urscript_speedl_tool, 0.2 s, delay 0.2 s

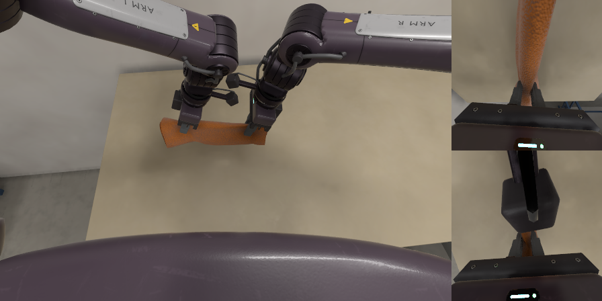R 63 488 348, -24 97 2, 5 0 100, 16. L -114 490 358, -34 94 2, -5 0 -100, 17. Base. Head 0 60. Camera 830, 0 87 49, 100 0 0

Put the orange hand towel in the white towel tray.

speedl(in_tool([0.000, 0.000, 0.000, 0.00, 0.00, 0.00]), a=5) # right
rq_move(234) # right
speedl(in_tool([0.000, 0.000, 0.000, 0.00, 0.00, 0.00]), a=5) # left
rq_move(232) # left
set_base([0.033, -0.086, -0.46])
set_head([0.00, 0.00])
